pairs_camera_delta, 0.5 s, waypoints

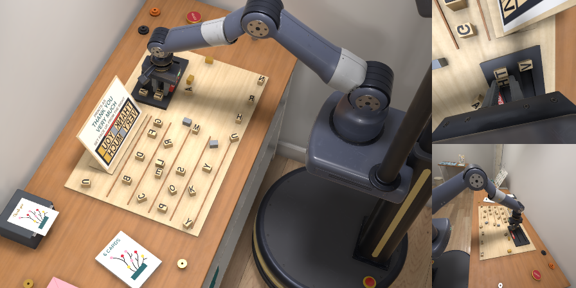R -174 -172 1989, -8 53 84, -94 -31 10, 24. Base. Camera 1617, 4 -55 -84

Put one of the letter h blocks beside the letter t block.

position x=-1 y=+5 z=+4 rotation rx=-0.6 ry=+1.6 rz=-1.1 grip=-9 | base forward=+0 left=+0 turn_left=+0.0
